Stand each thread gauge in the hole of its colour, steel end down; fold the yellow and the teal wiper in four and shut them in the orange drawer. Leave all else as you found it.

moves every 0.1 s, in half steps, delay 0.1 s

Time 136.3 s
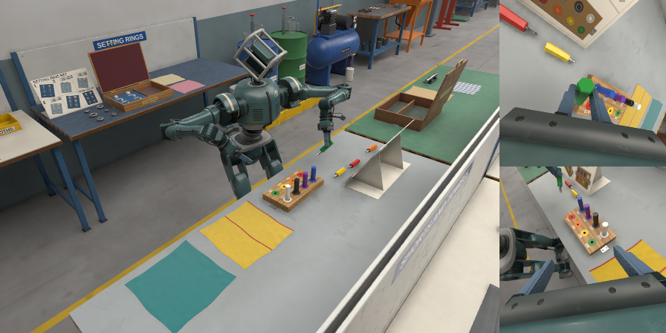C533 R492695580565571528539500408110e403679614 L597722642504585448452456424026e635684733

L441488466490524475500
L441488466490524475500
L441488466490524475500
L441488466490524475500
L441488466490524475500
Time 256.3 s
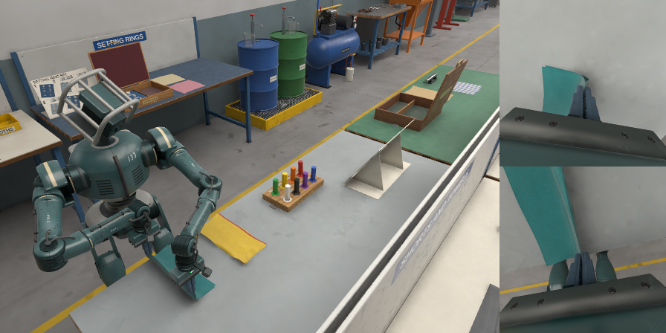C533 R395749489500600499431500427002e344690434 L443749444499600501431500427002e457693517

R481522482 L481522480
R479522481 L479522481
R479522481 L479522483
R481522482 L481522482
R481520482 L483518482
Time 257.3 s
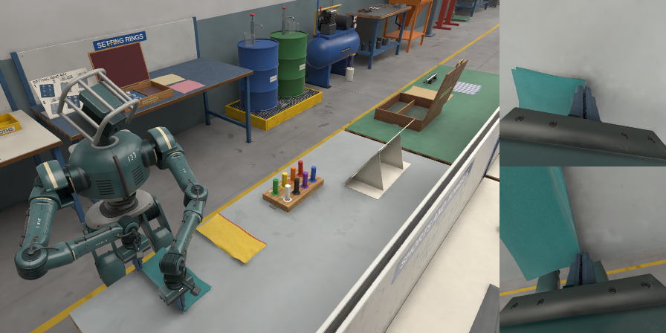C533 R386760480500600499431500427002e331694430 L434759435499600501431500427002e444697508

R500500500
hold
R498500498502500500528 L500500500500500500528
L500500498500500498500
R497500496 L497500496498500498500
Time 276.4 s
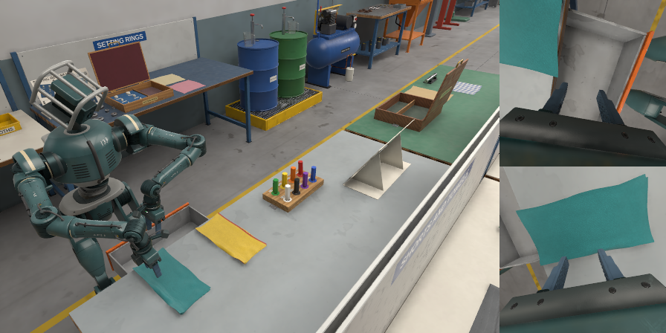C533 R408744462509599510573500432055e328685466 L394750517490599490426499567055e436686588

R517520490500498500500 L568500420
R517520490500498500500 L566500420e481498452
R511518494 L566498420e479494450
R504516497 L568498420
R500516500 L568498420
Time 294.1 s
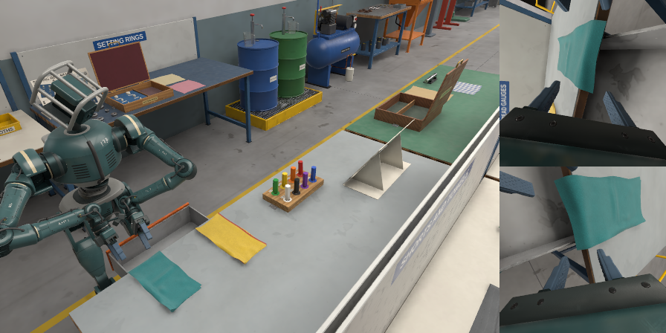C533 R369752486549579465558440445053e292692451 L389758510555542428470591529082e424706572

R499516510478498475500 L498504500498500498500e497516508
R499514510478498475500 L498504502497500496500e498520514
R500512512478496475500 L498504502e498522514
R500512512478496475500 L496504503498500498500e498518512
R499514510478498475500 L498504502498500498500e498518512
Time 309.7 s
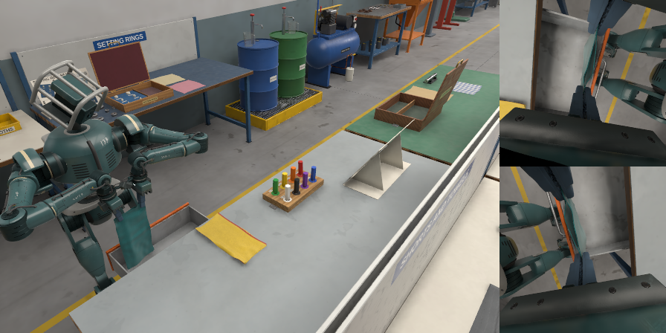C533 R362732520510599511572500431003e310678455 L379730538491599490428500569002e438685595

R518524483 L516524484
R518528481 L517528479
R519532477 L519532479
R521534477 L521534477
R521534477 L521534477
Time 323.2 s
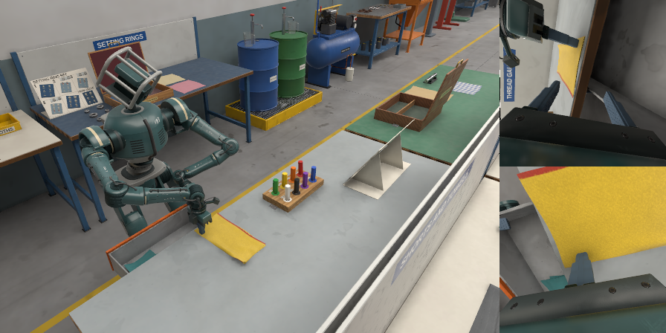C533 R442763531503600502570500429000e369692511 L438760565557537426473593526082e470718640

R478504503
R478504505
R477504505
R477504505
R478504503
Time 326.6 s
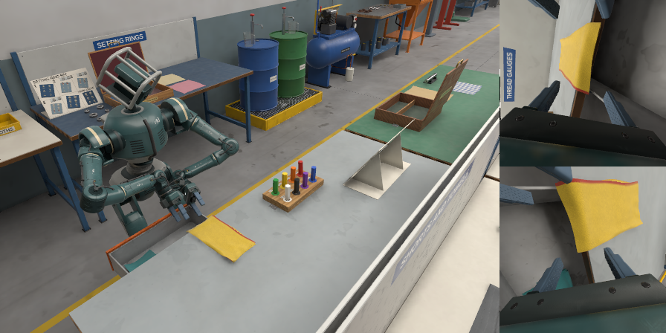C533 R421753542551578463556437446077e352691502 L438760565557537426473593526082e470718640

R499516510478496475500
R499514508478498475500
R499514510478498475500
R497514510476496475500
R498514512478496475500
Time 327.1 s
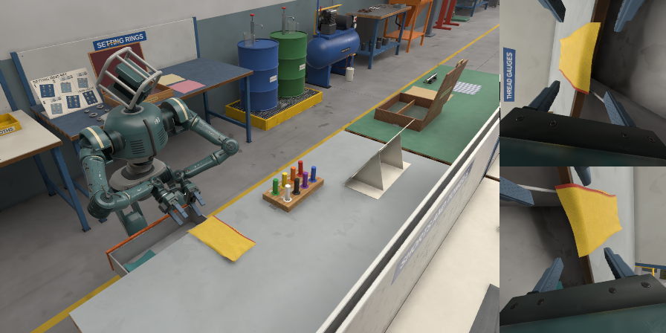C533 R420757545567556451541417461077e355702506 L438760565557537426473593526082e470718640

R498512512481496476500e499548522
R499508508488498486500e492536513
hold
hold
hold
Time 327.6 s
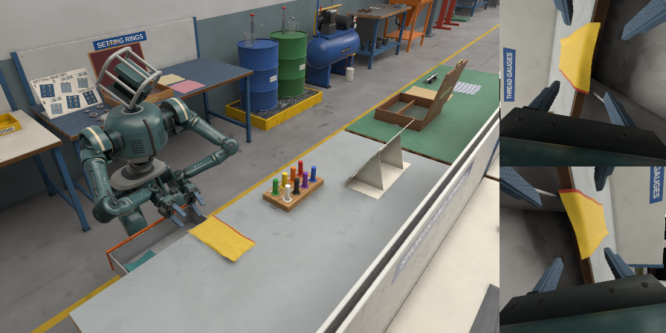C533 R420759547576537446527407474077e356710510 L438760565557537426473593526082e470718640

R511504492500500500495e490508499 L509504491
R524510485e482514500 L520510483
R529514480e488510500 L528512480
R529514480 L528510480e508486497
R524510483 L522506481
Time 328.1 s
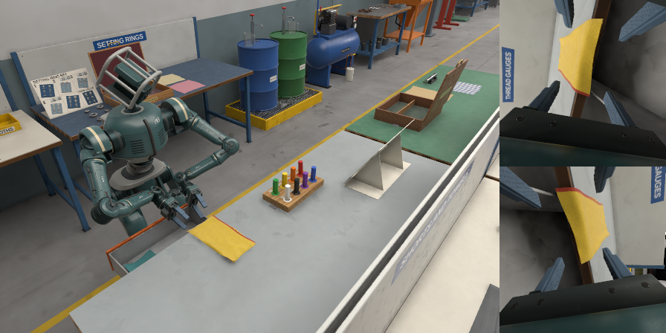C533 R424761544576537446527407474072e353712510 L441762562557537426473593526082e470717640

R520502483 L518502481
R516500482 L516500484
R516498482 L518500483
R516500482 L518502483
R518500481 L516500482
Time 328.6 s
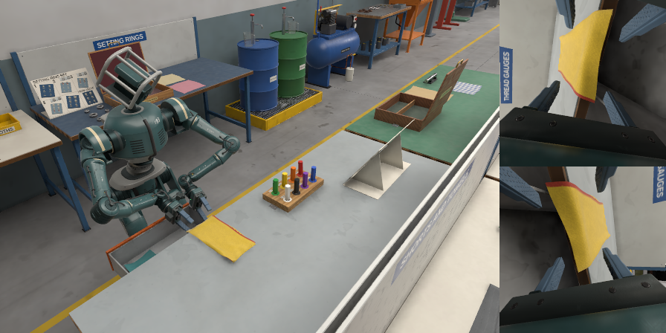C533 R429762540576537446527407474072e354711509 L447762557557537426473593526082e472715639

R516500484 L516500482
R516500484 L514500484
L509500491
R503500495
hold
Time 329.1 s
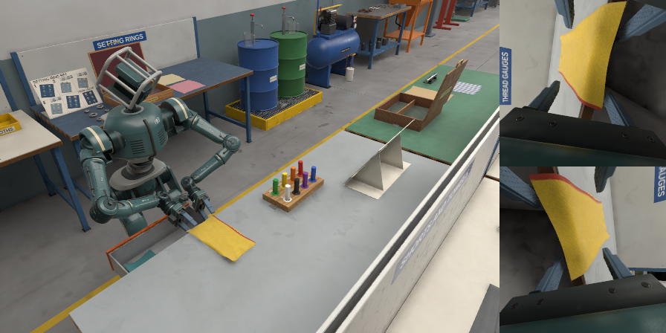C533 R433762536576537446527407474072e354709508 L450762553557537426473593526082e472713638

hold
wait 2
R498500502 L500500500502500498500
hold
L498500500500500500500
hold
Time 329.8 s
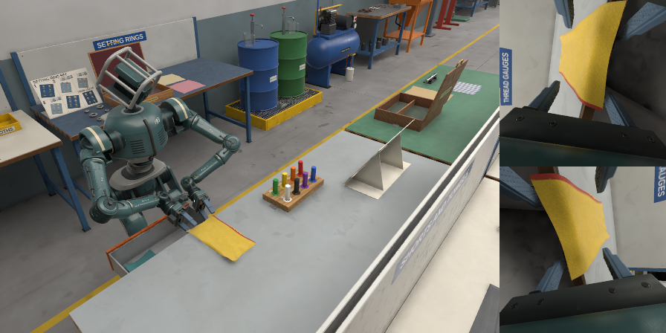C533 R433762536576537446527407474072e353709508 L451762553557537427473593526082e472713638

L500500500
R500500500500500500491 L500500500500500500489
R498500502 L498500502
R496498503500500500482 L495500505500500500480
R497498505 L495498507e502496498
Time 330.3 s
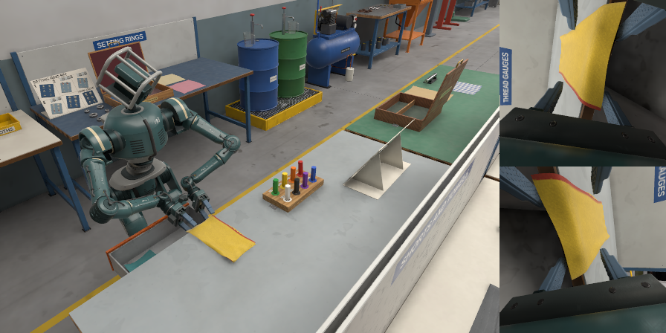C533 R433762536576537446527407474059e353709509 L450762554557537427473593526067e472713638

R496498503500500500490 L495498507500500500487
R497500505 L495498505
R497500505500500500490 L493500505500500500487
R497500505 L493500505
R497498505500500500491 L495500507500500500487
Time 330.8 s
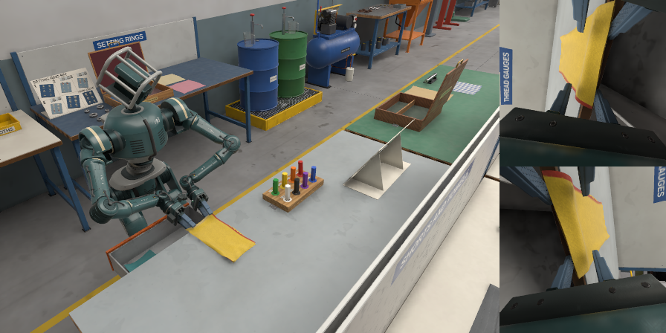C533 R432762537576537447527407474035e353710509 L448762555557537427473593526039e472713638

R494500503 L495498507
R494500503500500500491e504496499 L495498507500500500488
R497500505 L495498505
R499498504 L495500505
L497500505
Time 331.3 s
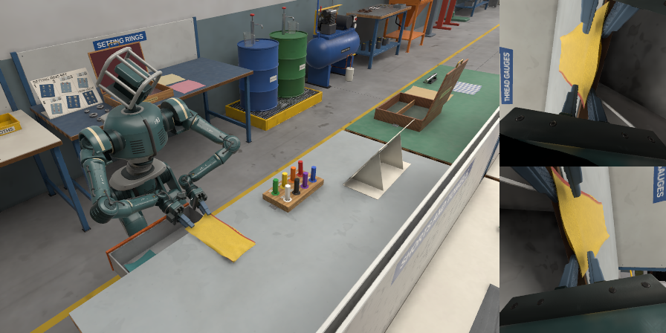C533 R431762538576537447527407474018e354709509 L447762557557537427473593526018e472714638

R498500500
hold
hold
R500500500500500500482 L500500500500500500482
hold
hold
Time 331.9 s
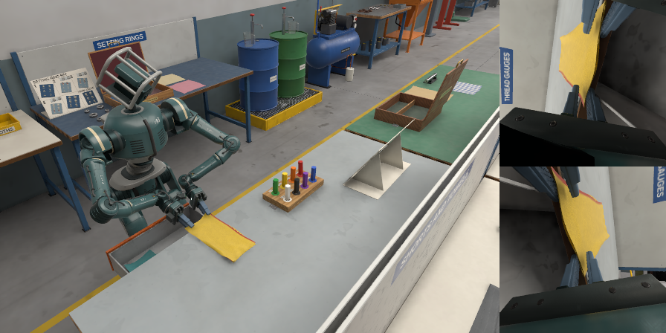C533 R430762538576537447527407474011e354710509 L447762557557537427473593526011e472714639

hold
hold
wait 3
R498488502503498504500 L498486500505498503500
R497474505507496509500 L498472502507498507500
R496466503510496511500 L498464502509496509500
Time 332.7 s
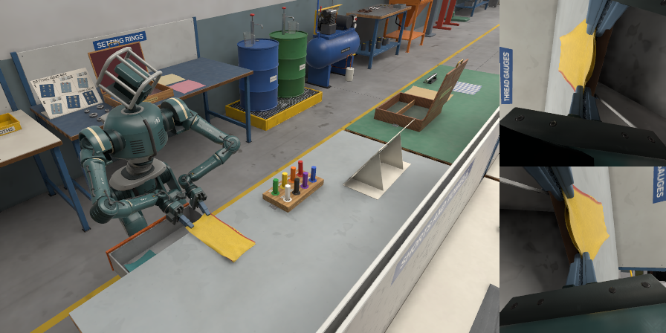C533 R430761539576538447528408474003e354709508 L447761557557538427472592527002e472714639

R497466505509496509500 L498464502509496509500
R496466503507496509500 L499466504509496509500e509476495
R498464502509496509500 L499464504507496509500e509474495
R496460503512500512500 L496458503510496513500e511472494
R492454503512502514500 L494454501512498514500
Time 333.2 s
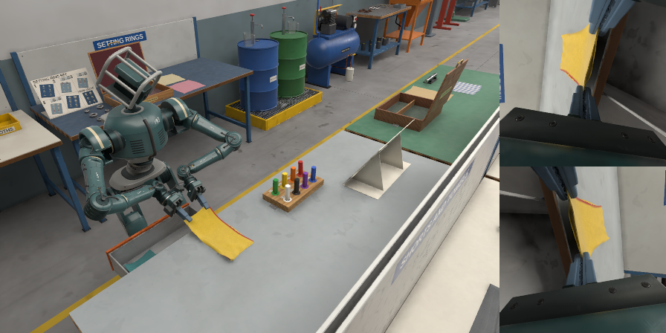C533 R429752539574549454537413468003e351701504 L446751558555548432464587533002e475708638

R490448503512502514500 L492450501514500514500
R490446503512502514500e496452486 L490448501514502512500
R490448503514502514500e496450488 L490446501512502514500
R490448503514502514500 L492448503512500514500
R490448503514500514500 L492448503514500514500
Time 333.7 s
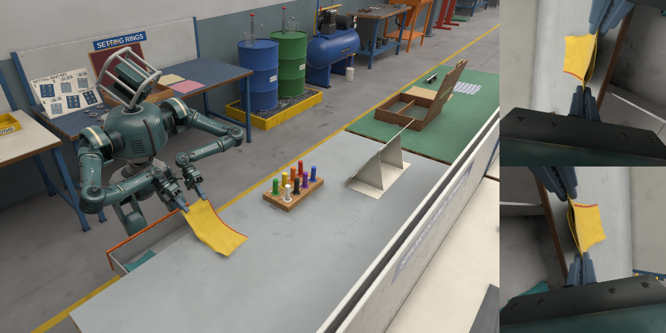C533 R427739540566563459547423458003e350690501 L444738558548562438453578542002e477700637

R490448501512502514500 L492448501514500514500
R490448503512502514500 L492448501514502514500
R491448505514502514500 L492448503512502514500
R490452503514500512500 L490452503512500512500e502464488
R488456502512502511500 L490456501512500511500e500466484
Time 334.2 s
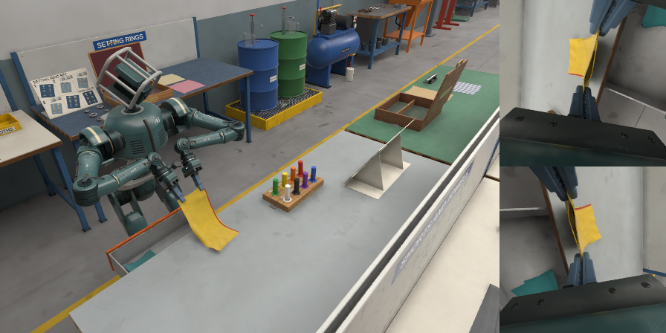C533 R424725541557575466556434450003e348680499 L441725559538575446444566551002e479691635

R488458502510502511500 L490460499510502511500e498470488
R490458501510502511500 L490460499510502511500
R490458501510500511500 L490458499510500511500
R490460501512502511500 L490460499512500511500
R490458501512502511500 L490460499512502511500
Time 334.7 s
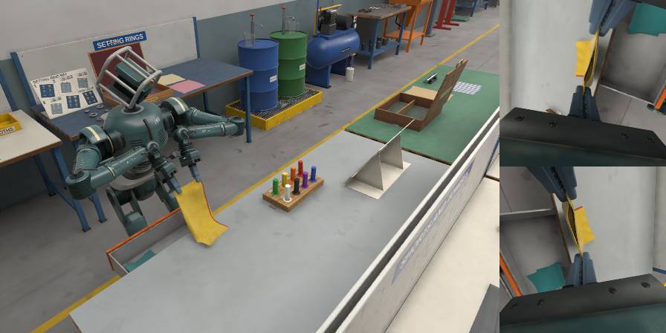C533 R421714541549583473562445444003e346672499 L439713559530583453439555557002e479684632

R490456501510502511500 L492458501510502511500
R488458502510502511500e494470503 L492458501509502509500e499462492
R490458501510500511500e498480502 L490458501509500509500e497450494
R490458501512500511500e496476503 L490458499510500511500e493456495
R488460504512502511500 L488462500510500511500e495470491
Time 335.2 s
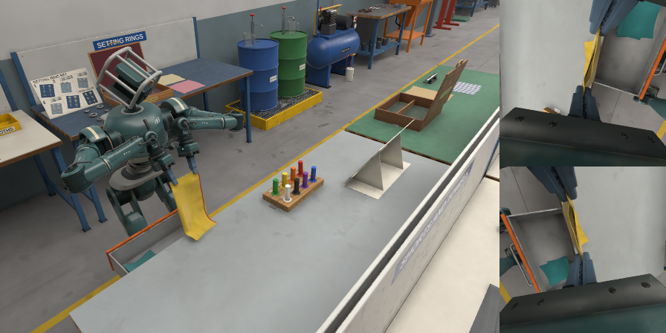C533 R419703542541589480566457438003e345666499 L436703560522589460435544562002e478675629

R483474506509502509500 L485478506510502511500e495480493
R477492511510500511500 L480492513509500509500e495480495
R476502513510500511500 L478500513509500509500e498482498
R476504515510500511500 L476504513512500511500e497488496
R476504515509500509500 L476504515512500511500e497494494
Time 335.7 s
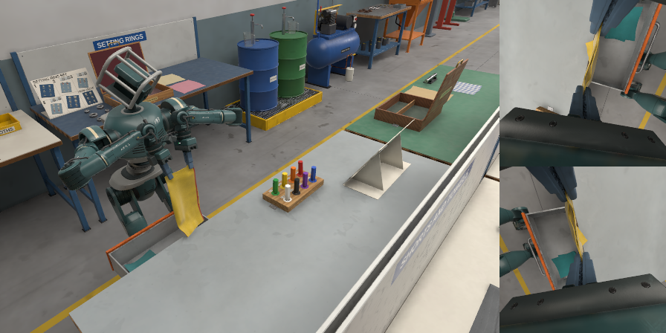C533 R414697544532594489569469435003e343663499 L431697562513594468432532565002e477668627

R476502515509500509500 L474502516510500511500e497496494
R476502513510500511500 L476502513509500509500e497498492
R476502513510500511500 L476502513509500509500e497504490
R476502513510500511500 L476502515510500511500
R476502515509500509500 L476502515510500511500
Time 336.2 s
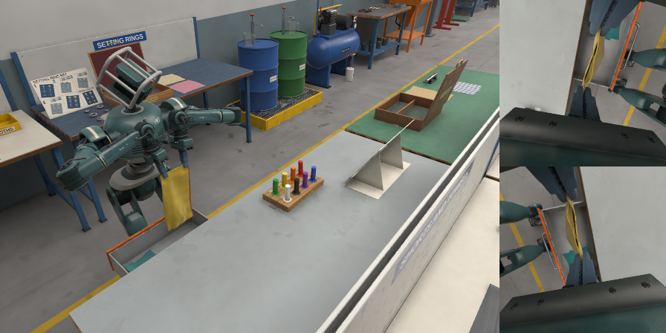C533 R408698547523597496571480433003e342663499 L425698565505597476429520568002e476668625

hold
R494500503 L494502503
R500500500
R500500500 L500500500
hold
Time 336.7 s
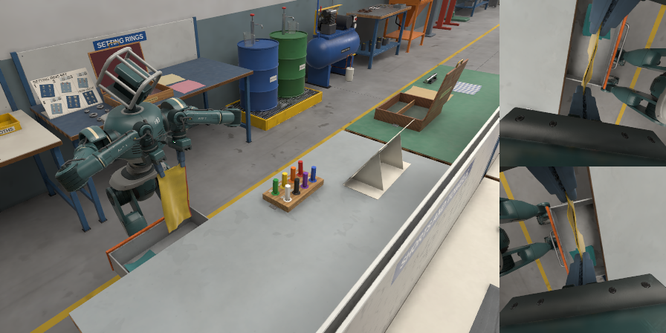C533 R404698549520598500572486432003e341664499 L422699567500598480429514569002e476668624

hold
hold
hold
hold
hold
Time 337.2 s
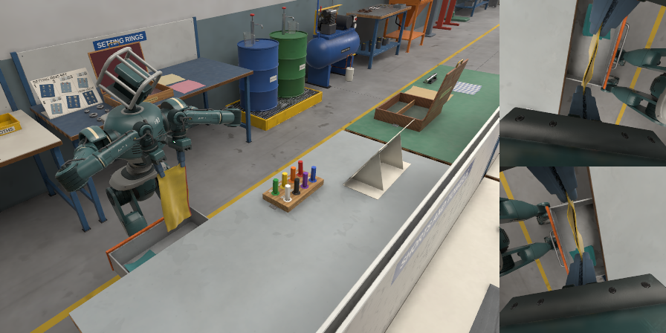C533 R404698549520598500572486432003e341664499 L422698567500598480429514569002e476668624

hold
hold
hold
hold
hold
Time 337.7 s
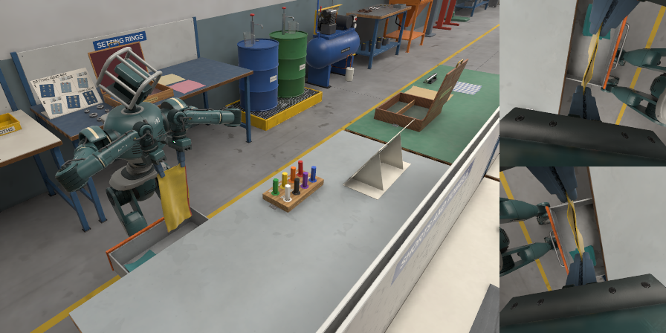C533 R404698549520598500572486432003e341664499 L422698567500598480429514569002e476668624

hold
R498502502 L498502502
R491514507503500504500 L491514507502500502500
R484526512505500505500 L484528512505500503500
R478534515507502505500 L478534515507500505500
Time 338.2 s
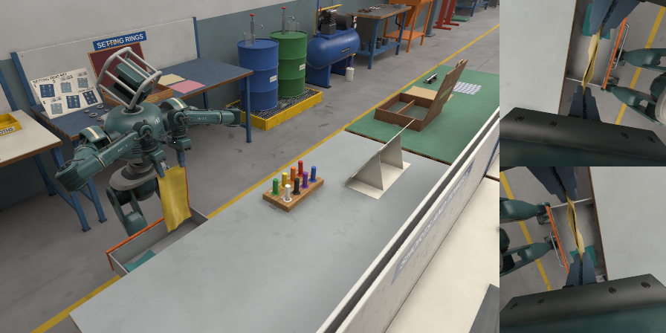C533 R404699550519598501572487432003e341664499 L421699568500598480428513569002e476669624

R478534517507502505500 L478534517507500507500
R478532517507500505500 L478534517507500507500
R478532515505500507500 L478534517505500505500
R478534515505500507500 L478534517505500505500
R478534517507500505500 L478534517505500505500
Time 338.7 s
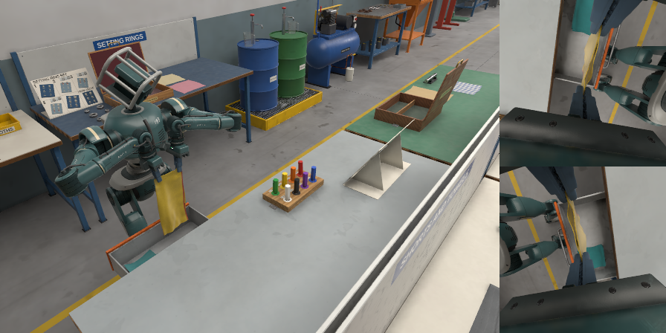C533 R398708554514599506572494431003e339669498 L415708572495599486428506569002e476674623

R478532517507500505500 L478534517507500505500
R478532515505500505500 L478534517507500505500
R485528510503500504500 L486530512
R493526505 L493526507
R497526505 L496524503
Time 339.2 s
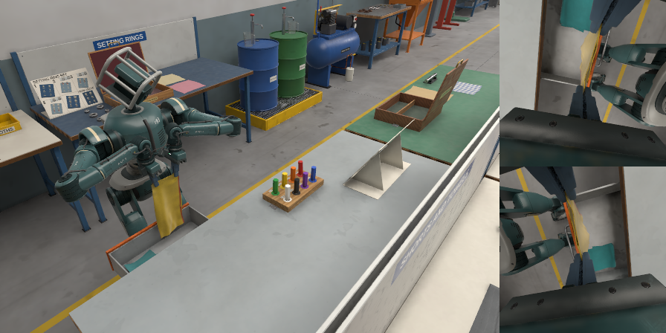C533 R393717558510599510572500431003e338674497 L410717576491599490428500569002e475680622

R497526505 L496526503
R496524503 L496524503
R496524503 L497524505
R494524503 L497526505
R496524503 L496526503
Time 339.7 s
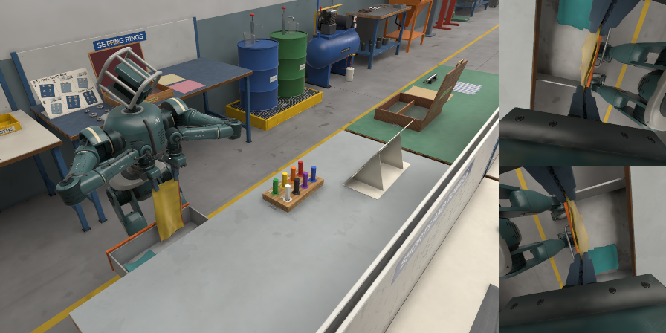C533 R392723558509599510572500431003e337678497 L409724576491599490428500569002e475684623

R503526494 L503524494
R512526486 L512524486
R516524482e496506501 L518524481
R516524482 L518526483
R516524482 L516526484
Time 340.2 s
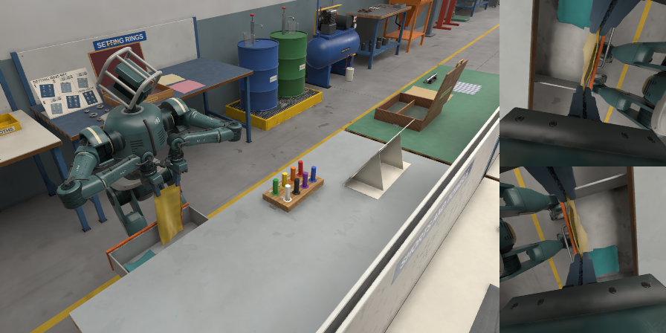C533 R393730557509599510572500431003e337681497 L411730574491599490428500569002e476687624

R516526482 L516524482
R517528479 L517528479
R519534479 L519534479
R521536477 L521538479
R521536477 L521538477
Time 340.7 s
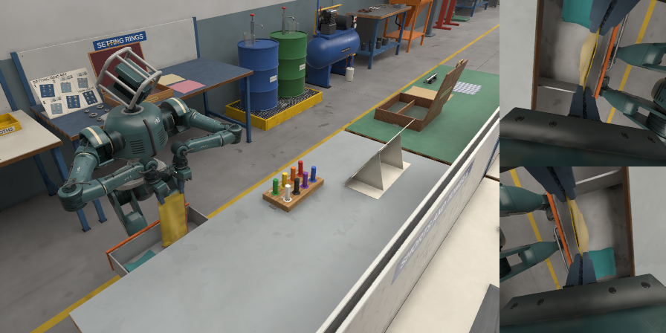C533 R398737552509599510572500431003e336684497 L415737569491599490428500569002e475691625

R521536477 L521538477
R521538477 L521536479
R521536479 L521536479
R519536479 L521536479
R519534479 L519534479
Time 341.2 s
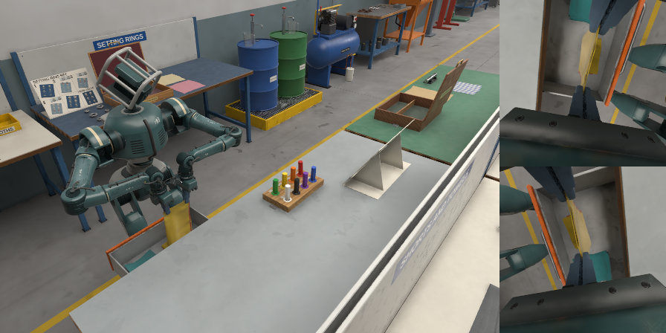C533 R404747546509599510572500431003e337689498 L421747564491599490428500569002e475696626

R517530479 L517532479498500498500
R517530479500500498500 L518530481
R518530481 L518530481e497502496
R518530481498500498500 L518530481500500498500e495504493
R516530482498500498500 L518530481498500498500
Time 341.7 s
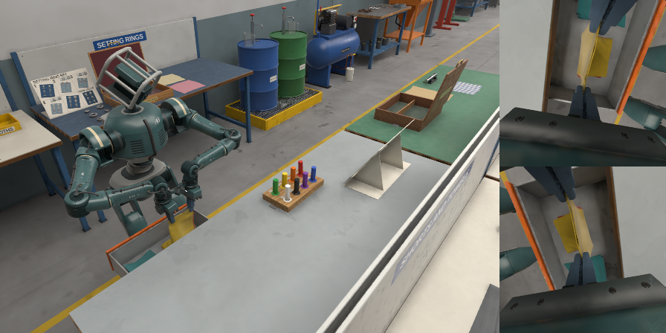C533 R409755540510599510572499431003e338693499 L426756559491599489428501569002e474699626

R517530479 L518530481
R517528479 L518530481498500498500
R518530481498500498500 L518530481
R516528482 L516528482
R511518488 L511518488
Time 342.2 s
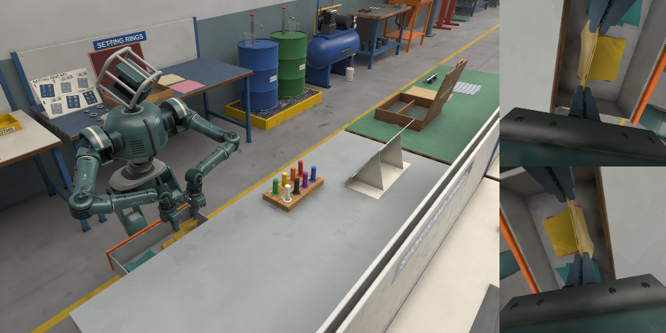C533 R413763536511599508572498431003e340696500 L431763554493599488428503569002e472702625

hold
hold
hold
hold
hold
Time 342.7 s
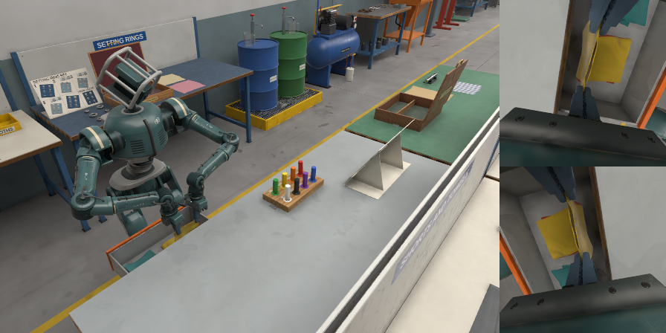C533 R415765534512599508572497431003e341697500 L432766552493599488428503569002e472702624

hold
R498504500e500494498 L498504502
R496508501500498498500 L496510503500498500500
R496508501 L495512505
R494510503500498500500 L493512505500496498500
R489514508500498500500 L487516510
